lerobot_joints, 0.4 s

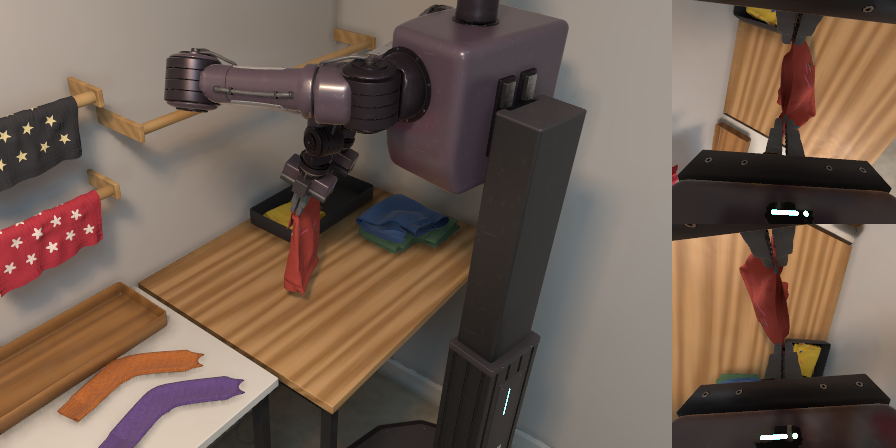R joints 83 13 -103 107 -67 -28 62, 407 58 1071, 29 19 -94, 84 43 34, 3. L joints 90 41 -116 134 -75 -38 118, 356 160 1070, 35 6 -93, -83 -43 -34, 4. Torso joints 943. Base. Camera -626 895 1822, 63 -55 -54, -64 -77 3
{"right_j1.pos": 82.8, "right_j2.pos": 13.2, "right_j3.pos": -102.9, "right_j4.pos": 106.7, "right_j5.pos": -66.9, "right_j6.pos": -28.3, "right_j7.pos": 62.1, "right_grip.pos": 2, "left_j1.pos": 90.1, "left_j2.pos": 41.0, "left_j3.pos": -116.4, "left_j4.pos": 133.5, "left_j5.pos": -74.8, "left_j6.pos": -38.5, "left_j7.pos": 117.9, "left_grip.pos": 4, "t1.pos": 943.3, "forward.pos": 0.0, "left.pos": 0.0, "turn_left.pos": 0.0}

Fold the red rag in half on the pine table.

{"right_j1.pos": 82.9, "right_j2.pos": 12.7, "right_j3.pos": -102.7, "right_j4.pos": 105.3, "right_j5.pos": -66.0, "right_j6.pos": -28.5, "right_j7.pos": 60.9, "right_grip.pos": 5, "left_j1.pos": 90.6, "left_j2.pos": 42.1, "left_j3.pos": -116.3, "left_j4.pos": 133.0, "left_j5.pos": -74.4, "left_j6.pos": -38.4, "left_j7.pos": 116.1, "left_grip.pos": 6, "t1.pos": 943.3, "forward.pos": 0.0, "left.pos": -0.1, "turn_left.pos": 0.0}
